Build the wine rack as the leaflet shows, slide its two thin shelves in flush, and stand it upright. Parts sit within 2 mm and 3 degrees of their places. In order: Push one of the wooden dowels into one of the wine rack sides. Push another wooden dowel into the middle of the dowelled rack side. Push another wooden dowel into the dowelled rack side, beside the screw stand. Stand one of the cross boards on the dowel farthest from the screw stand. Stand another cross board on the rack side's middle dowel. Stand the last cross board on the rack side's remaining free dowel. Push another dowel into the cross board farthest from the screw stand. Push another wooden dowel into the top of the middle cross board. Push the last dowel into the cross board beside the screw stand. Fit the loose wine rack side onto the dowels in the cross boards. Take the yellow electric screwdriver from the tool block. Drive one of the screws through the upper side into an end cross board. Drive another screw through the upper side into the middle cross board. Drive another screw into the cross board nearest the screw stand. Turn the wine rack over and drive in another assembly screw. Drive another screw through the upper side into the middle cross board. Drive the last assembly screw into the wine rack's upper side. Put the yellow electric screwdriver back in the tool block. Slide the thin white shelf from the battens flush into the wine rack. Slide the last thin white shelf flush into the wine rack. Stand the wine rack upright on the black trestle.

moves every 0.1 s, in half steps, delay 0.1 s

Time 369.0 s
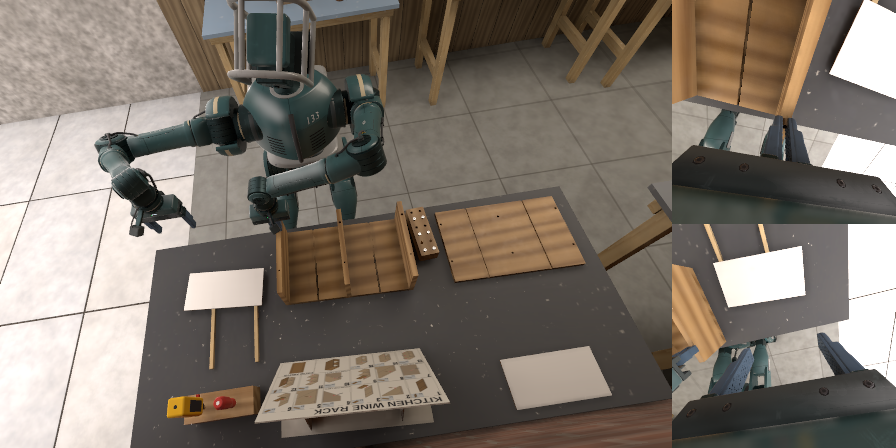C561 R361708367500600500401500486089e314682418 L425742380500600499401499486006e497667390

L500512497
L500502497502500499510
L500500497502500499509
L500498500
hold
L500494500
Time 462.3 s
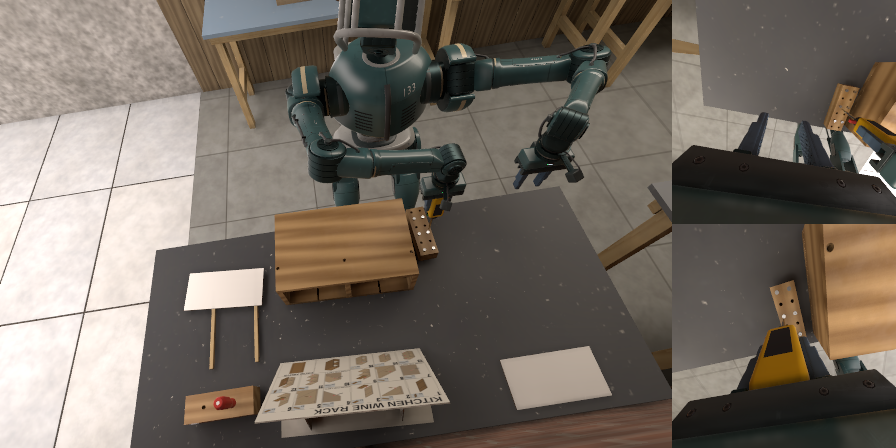C561 R548723386500600501401500486042e474654378 L603700385500600500401500489044e642658448

R498522494
R499514498
R500508500
R498506501
R500508500
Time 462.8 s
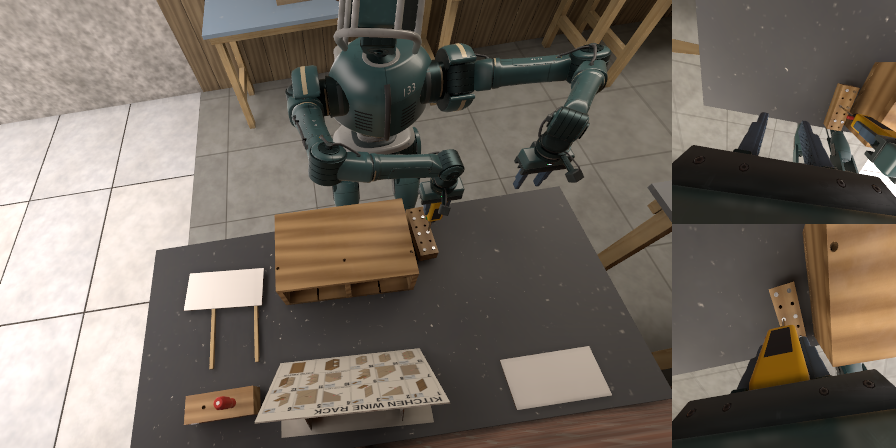C561 R548727386500600501401501486042e474656377 L603700385500600500401500489044e642658448

R500510500
R500512500
hold
hold
hold
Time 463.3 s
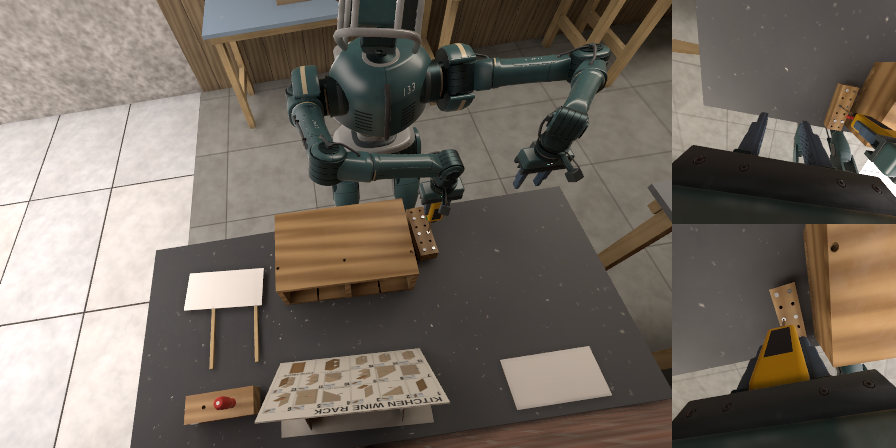C561 R548727386501600500401501486042e474657377 L603700385500600500401500489044e642658448

hold
hold
hold
R500510500
hold
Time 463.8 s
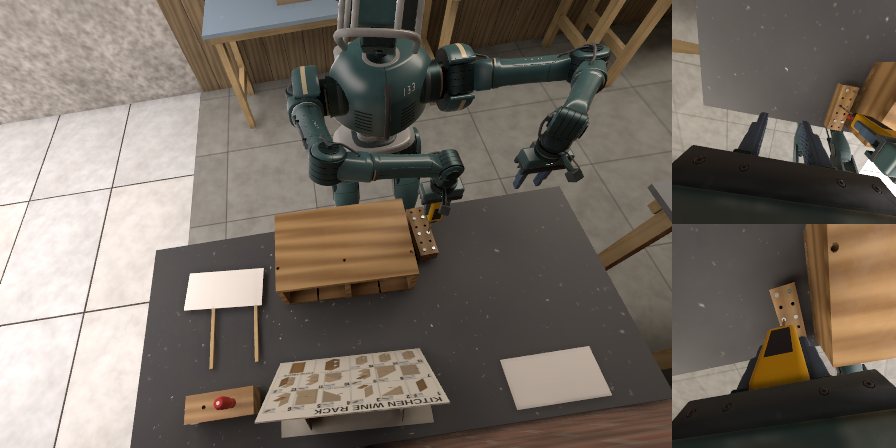C561 R548727385501600500401501486042e474657377 L603700385500600500401500489044e642658448

R501510502
R500510503
R498510504
hold
R496510501
